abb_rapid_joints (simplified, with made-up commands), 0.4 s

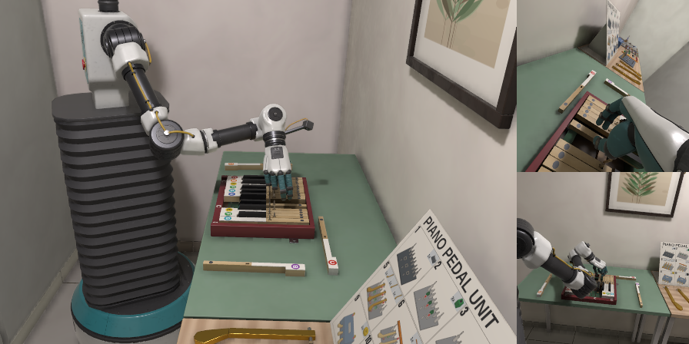R joints 9 44 89 2 -103 107, 371 -608 78, 10 -10 -99, -38 -92 6, 18, tips 15 30 124, 24 63 125, 6 63 125, -10 41 62, -22 39 57. Torso joints 354. Base. Camera -153 -1617 665, 36 83 -42, 92 -39 2
MoveAbsJ [9.2,43.8,89.0,2.4,-103.1,106.8], v10, fine, tool0;
g_MoveTo 17.8;
Set_thumb [14.7,30.5,124.4];
Set_index [23.9,63.2,125.1];
Set_middle [6.2,63.4,125.4];
Set_ring [-10.2,40.6,62.4];
Set_little [-21.9,39.4,56.6];
Set_torso [353.6];
Set_base [0.0,0.0,0.0];

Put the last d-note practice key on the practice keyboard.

MoveAbsJ [-2.3,50.7,104.9,9.6,-93.9,96.5], v200, fine, tool0;
g_MoveTo 19.8;
Set_thumb [14.7,29.3,124.4];
Set_index [23.9,64.7,125.1];
Set_middle [6.2,64.4,125.4];
Set_ring [-10.2,40.6,65.5];
Set_little [-21.3,39.4,58.2];
